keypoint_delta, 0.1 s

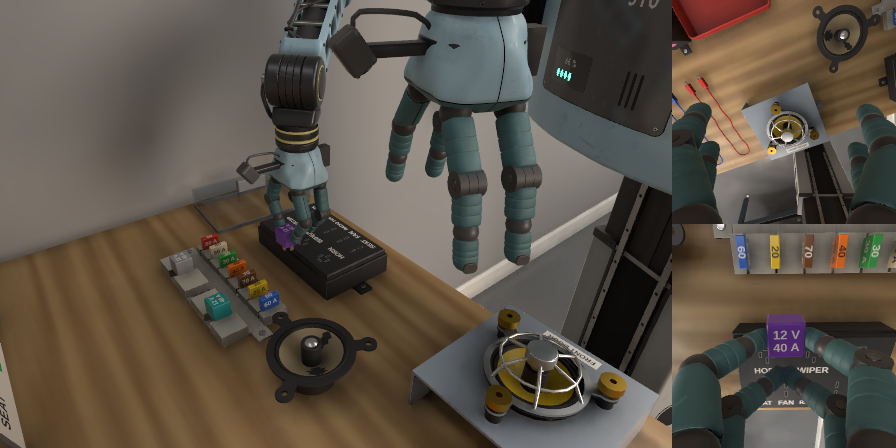R -54 383 616, -2 100 0, -61 -1 79, 20, tips 19 -17 129, 19 20 131, -19 4 130, -19 -4 130. L 86 172 316, 0 100 0, -24 0 97, 112, tips 19 66 131, 19 -66 131, -19 -66 131, -19 66 131. Base. Camera 1328, 0 52 85, 100 -1 0

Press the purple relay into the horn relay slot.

R549507512496501513514501490t500534478i500450458m500457455r500543455 L500500500500500500500499500 B500500500
